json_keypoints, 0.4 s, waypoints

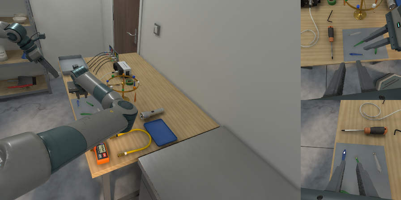R 584 288 79, 23 50 -84, 90 -43 -1, 30. L 509 405 203, 43 -21 -88, -30 -95 8, 30. Base. Camera 139 -559 726, 65 49 -58, 65 -75 10
{"right": {"points": [556.4, 228.1, 179.0, 561.8, 298.7, 78.9, 607.0, 277.1, 78.7]}, "left": {"points": [457.6, 429.9, 308.6, 501.5, 381.3, 205.0, 516.5, 428.6, 201.2]}, "base": [0.0, 0.0, 0.000]}

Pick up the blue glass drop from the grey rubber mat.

{"right": {"points": [538.0, 255.7, 164.4, 543.5, 323.4, 62.3, 588.3, 301.1, 62.2]}, "left": {"points": [457.6, 429.8, 308.7, 501.4, 381.2, 205.1, 516.5, 428.5, 201.2]}}
